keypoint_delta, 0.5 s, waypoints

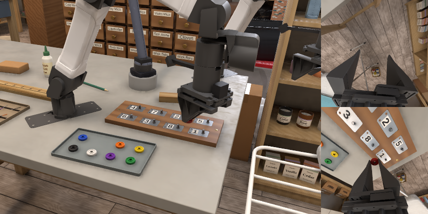R 79 328 604, 1 100 0, 75 -1 66, 21. L 425 271 784, 0 100 5, 85 -3 52, 75. Camera 388, 2 45 89, 100 -4 0

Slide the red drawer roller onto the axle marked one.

R542516507498499505496500492
